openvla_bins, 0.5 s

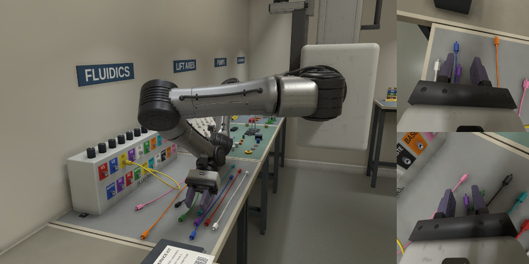R 29 111 1273, -32 37 87, 91 -12 39, 36. L -8 211 877, -30 75 -59, -93 -8 37, 36. Base. Camera 494, -2 -97 -25

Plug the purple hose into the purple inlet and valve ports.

129 138 131 128 129 128 98 129 139 130 128 126 128 97 128 128 128
